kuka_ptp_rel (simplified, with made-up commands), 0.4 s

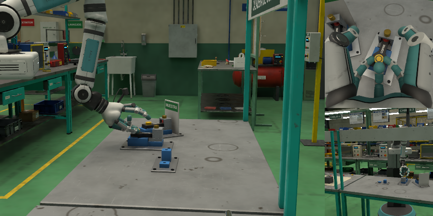R joints -14 60 133 10 -68 150, 532 78 77, 82 4 -57, -45 -57 -69, 63, tips 0 -79 147, 74 -24 147, 11 15 146, 13 -17 93, -18 -6 147. Torso joints 871. Base. Camera 271 -1559 432, 22 96 -16, 98 -22 0

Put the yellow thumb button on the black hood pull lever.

GRIP(68.1)
SET_middle({middle_x 9.2, middle_y 10.6, middle_z 3.2})
SET_little({little_x -13.9, little_y -6.6, little_z 3.8})
